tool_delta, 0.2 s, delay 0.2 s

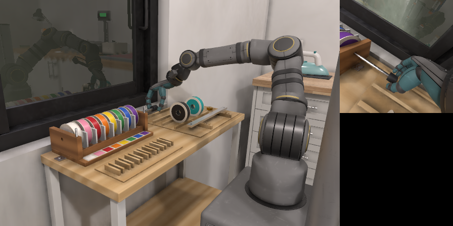R -52 288 986, -18 95 -25, -81 0 58, 31, tips 13 17 105, 18 61 105, 3 61 106. Base. Camera 322, 1 30 95, 100 -2 0

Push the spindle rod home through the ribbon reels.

R506499499500500500482t500509500i500491500m500490499 B500500500
